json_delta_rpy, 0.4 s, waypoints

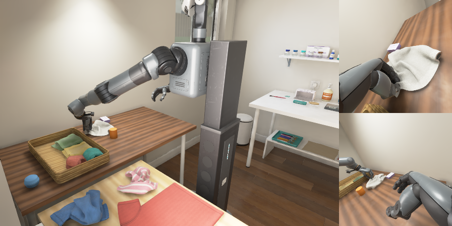R 496 -160 916, -21 74 -63, 96 27 0, 50, tips 17 14 124, 27 80 125, 6 81 125, -16 81 121. L 649 322 774, 1 0 -100, -70 71 -1, 0, tips 17 -41 121, 25 -58 124, 6 -57 123, -13 -54 121. Base. Camera -560 910 1378, 61 -70 -36, -75 -66 2

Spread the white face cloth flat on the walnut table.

{"right": {"position": {"x": -0.1, "y": -0.4, "z": -0.1}, "thumb": {"thumb_x": 0.0, "thumb_y": 0.5, "thumb_z": -0.3}, "index": {"index_x": 0.1, "index_y": 0.6, "index_z": 0.0}, "middle": {"middle_x": 0.0, "middle_y": 0.6, "middle_z": 0.0}, "ring": {"ring_x": -0.1, "ring_y": 0.6, "ring_z": 0.0}}, "left": {"position": {"x": 1.9, "y": -7.5, "z": 35.0}, "rotation": {"roll": -0.5, "pitch": 0.2, "yaw": 0.0}, "thumb": {"thumb_x": 1.0, "thumb_y": -6.5, "thumb_z": -2.7}, "index": {"index_x": -1.0, "index_y": 5.9, "index_z": -2.0}, "middle": {"middle_x": 0.0, "middle_y": 0.5, "middle_z": -0.9}, "ring": {"ring_x": -0.1, "ring_y": 0.1, "ring_z": 0.0}}}
